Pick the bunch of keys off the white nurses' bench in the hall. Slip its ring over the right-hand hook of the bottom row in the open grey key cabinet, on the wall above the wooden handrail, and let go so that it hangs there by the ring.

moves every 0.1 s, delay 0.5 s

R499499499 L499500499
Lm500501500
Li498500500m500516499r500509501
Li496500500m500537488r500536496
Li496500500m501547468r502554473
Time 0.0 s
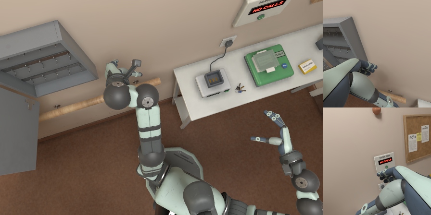C578 R581677270425544549548485587080t513490603i518589604m503590605r489590602e634698178 L469664317541580543585483450081t513510603i518411604m503411605r489410602e488673247

Li497500500m502535463r502543457
R499500498 Lm501515473r502520463
hold
Lm500501495r500501494
Lm500500496r500500496
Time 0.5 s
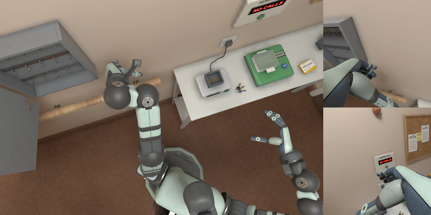C578 R581676270425544549548485587080t513490603i518589604m503590605r489590602e634698178 L469664317541580543585483450068t513510603i514411604m504448592r489447596e488673247

R499502499 L499502498r500499496
R499508499e500508501 L499508498e500508501
R499515499e500516501 L500515499e501517501
R500521499e500521500 L500522500e500521501
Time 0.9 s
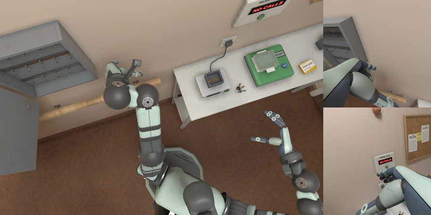C578 R581677269425545549548485587080t513490603i518589604m503590605r489590602e634698178 L469664317541580543585483450061t513511603i513411604m505463566r491467560e488673247

R500525500e502523500 L499525499e498521500
R499523499e501522500 L499524498e498520500
R498519498e500520500 L499520498e500520500
R499519498e500520501 L499519498e500520501
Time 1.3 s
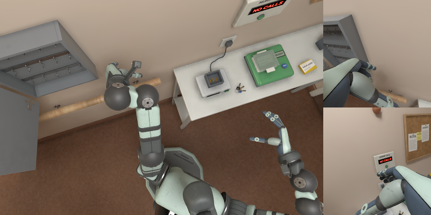C578 R581679269425544549548485587080t513490603i518589604m503590605r489590602e635700178 L469667317541580543585483450061t513511603i513411604m505463562r491466556e488674247

R499519499e500520501 L499519498e500520501
R500519499e500520501 L499519499e500520501
R500518499e499519501 L499518500e501520501
R499514499e498517501 L499515499e502521502
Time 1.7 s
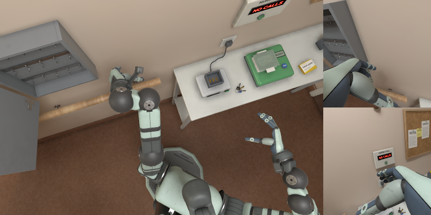C578 R581691270425544549548485587080t513490603i518589604m503590605r489590602e635712178 L469678317541580543585483450061t513511603i513411604m505463562r491466555e488686247

R499507499e497511502 L499508498e503515502
hold
L499499499
hold
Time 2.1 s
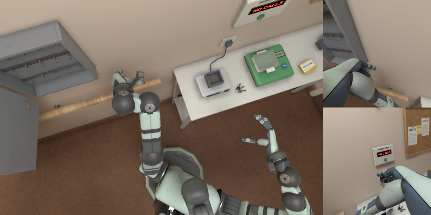C578 R581700269425545549548485587080t513490603i518589604m503590605r489590602e635721178 L469687317541580543585483450061t513511603i513411604m505463562r491466555e488695247

R499500499
Lt500499500
L506502504499502501500t500496501i500503501
L515504509498504504500t500493501i500507501
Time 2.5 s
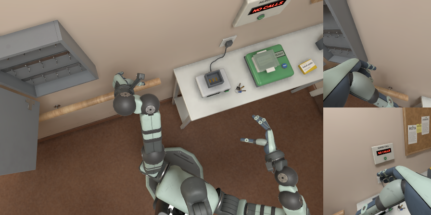C578 R581701270425545549548485587080t513490603i518589604m503590605r489590602e634723178 L469689317541580543585483450061t513511603i513411604m505463562r491466555e488698247

L525507515498506506500t500491501i500510501
L533510519498507507500t500490500i500510500
L538513522497508508500t500489500i500510500
L540515523497509509500t500489500i500510500
L541517522498510508500t500489500i500511500e520513520
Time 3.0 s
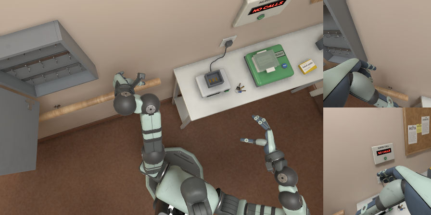C578 R581701269425544549548485587080t513490603i518589604m503590605r489590602e634723178 L470689318541581542585483449059t513509604i513412604m505463562r491466555e489699248

L541518521498510507500t500489500i500511500e520514521
L541520520498509507500t500490500i500511500e520515519
L541521518499509507500t500492500i500511500e520516517
L541523517500509506500t500491500i500511500e520518518
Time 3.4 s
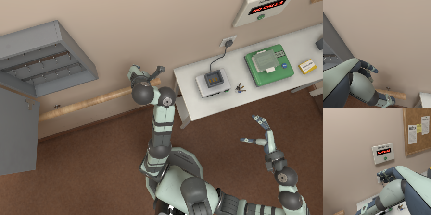C578 R581702270425544549548485587080t513490603i518589604m503590605r489590602e634723178 L486695327535588533579491440038t513495604i513427605m505463562r491466555e498702255

L541523516500509505500t500490500i500505500e520520517
L541524514500510505500t500496500i500505500e520520514
L541525513501510505500t500496500e518516509
L540526511502509505500t500498499i500503499e514509501
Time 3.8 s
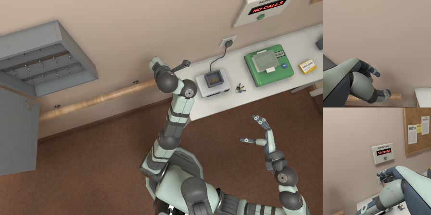C578 R581702270425545549548485587080t513490603i518589604m503590605r489590602e634723178 L503703336529592527572497430021t513484605i513438605m505463562r491466555e505707261

L539526508502509504500t501488496i502511496m500500499r500500499e511506498
L539526506502510504500t500499500i500501500m501500500r501500500e508505499
L540527506502510504500t500493498i501507498m500500499r500500499e505503500
L541528506503511504500t501486495i502514494m500500497r500500498e499498500
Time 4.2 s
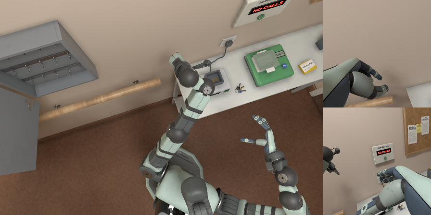C578 R581702270425544549548485587080t513490603i518589604m503590605r489590602e634723178 L524715344524595522559504419006t513474605i513448606m505463562r491466555e515716269

L541528504504512504500t499503501i499496501m500500501r500500501e495496499
L541528501504512503500i498492502r500500501e497499500
L541529500504512503500e503504503
L540530499504512504500t500503501i498497501
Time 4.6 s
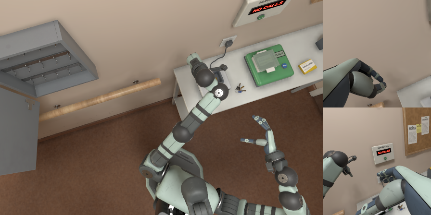C578 R581701269425544549548485587080t513490603i518589604m503590605r489590602e634723178 L542727348520596521546510412000t513469603i514454604m505463562r492466555e519718268

L539531499505513504500
L539531498505513503500
L537532497505513503500
L537533496506513503500
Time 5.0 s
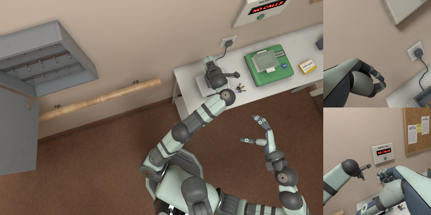C578 R581702269425544549548485587080t513490603i518589604m503590605r489590602e634723178 L561740349518596523530517406000t512470604i515452605m505463562r492466555e518717268

L536534495506513503500
L534536494506513503500
L533537494506513503500
L531538493507512503500
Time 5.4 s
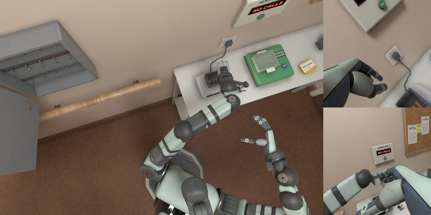C578 R581702270425544549548485587080t513490603i518589604m503590605r489590602e634723178 L579753349517595526510525404003t512472604i513450606m505463562r492466555e522722270

L528540492507510503500
L525542492506509503500
L522544491506508503500e515530505
L517540491505506502500e511531508
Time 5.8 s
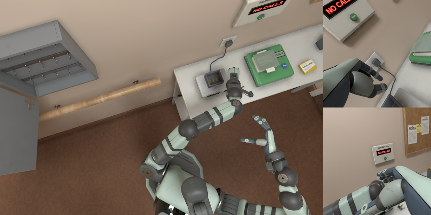C578 R581702269425544549548485587080t513490603i518589604m503590605r489590602e634723178 L594767347517594531492533406003t512472604i513450606m505463562r492466555e526726271

L511534492504504502500e509528507
L506526494503503502500
L503519495
L501510496501501501500
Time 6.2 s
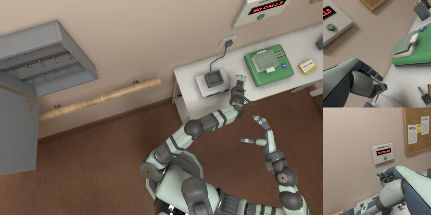C578 R581702269425544549548485587080t513490603i518589604m503590605r489590602e634723178 L607785344518591537475540412003t512472604i513450606m505463562r492466555e533736272

hold
hold
L498499500
hold
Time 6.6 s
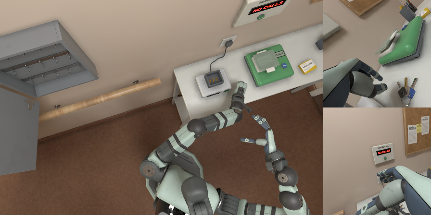C578 R581702270425544549548485587080t513490603i518589604m503590605r489590602e634723178 L614802341518589541466545417003t512472604i513450606m505463562r492466555e537748274

hold
hold
L497498498
hold
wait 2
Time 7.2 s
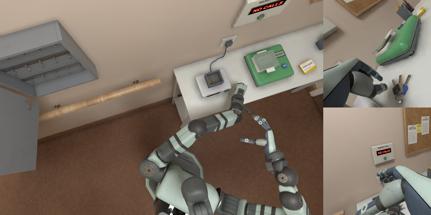C578 R581702269425544549548485587080t513490603i518589604m503590605r489590602e634723178 L614804340517589542466545418003t512472604i513450606m505463562r492466555e538749274

L498500500
L498503500
L498506501
L498509502
L498511502
L497510501
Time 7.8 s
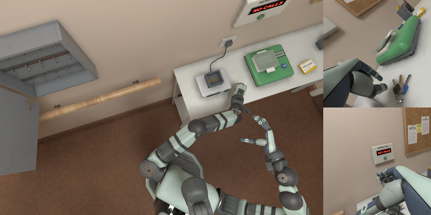C578 R581702269425544549548485587080t513490603i518589604m503590605r489590602e634723178 L614804340517589542466545418003t512472604i513450606m505463562r492466555e537748274

L497507501501499499500
hold
L499500499500500500500
hold
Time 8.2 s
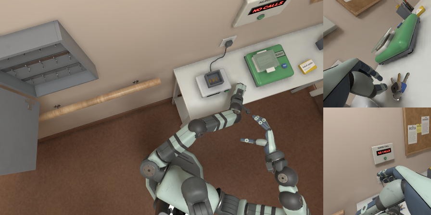C578 R581702269425544549548485587080t513490603i518589604m503590605r489590602e634723178 L614806341517589542466545418003t512472604i513450606m505463562r492466555e538750274

hold
L498500500
L498501500
L498503500e499506503
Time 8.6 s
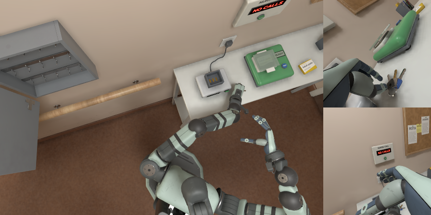C578 R581702269425544549548485587080t513490603i518589604m503590605r489590602e634723178 L613810341517589542467546418003t512472604i513450606m505463562r492466555e538752275

L498503499e498506504
L498504500e499508504
L498504500e500508503
L498504499e500507503
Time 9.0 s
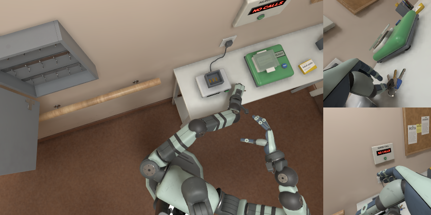C578 R581702269425544549548485587080t513490603i518589604m503590605r489590602e634723178 L613810341517589542466546418003t512472604i513450606m505463562r492466555e538752275

L498503499
L498503499
L499502499
L499502499
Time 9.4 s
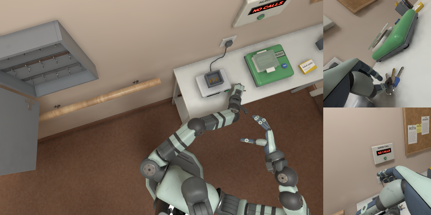C578 R581702269425544549548485587080t513490603i518589604m503590605r489590602e634723178 L613813342517589542466545418003t512472604i513450606m505463562r492466555e537755277

L498502500
L498499500
hold
hold
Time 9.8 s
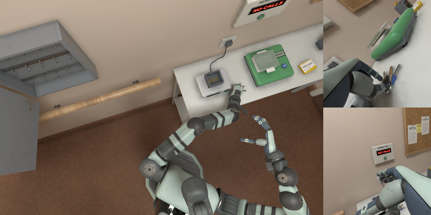C578 R581702269425544549548485587080t513490603i518589604m503590605r489590602e634723178 L613814341517589542466546418002t513471604i513450606m505463562r492466555e537756277

hold
hold
hold
L499499496500502500500
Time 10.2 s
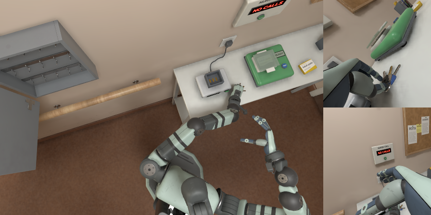C578 R581702269425544549548485587080t513490603i518589604m503590605r489590602e634723178 L613814341517589542466546418002t513471604i513450606m505463562r492466555e537756277

L499499492500504500500
L499499488500506499500
L499499484500508499500
L495499481500510500500
L491499479500511500500
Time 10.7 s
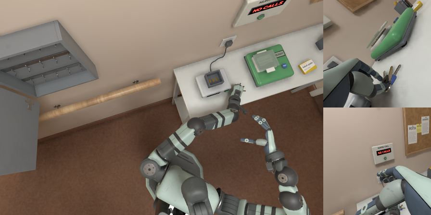C578 R581702269425544549548485587080t513490603i518589604m503590605r489590602e634723178 L614814341518589542465545418002t513471604i513450606m505463562r492466555e537755278

L483499480500512500500
L476499481499512500500
L471499484499510500500
L469499487500507500500
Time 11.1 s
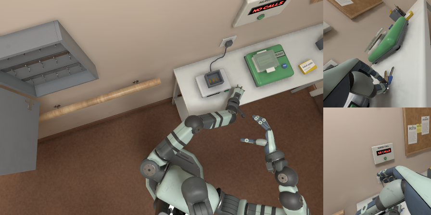C578 R581702269425544549548485587080t513490603i518589604m503590605r489590602e634723178 L614814336522589540458546422002t513471604i513450606m505463562r492466555e534751279

L469499490500504500500
L470500490500503500500
L471500487
L473500484
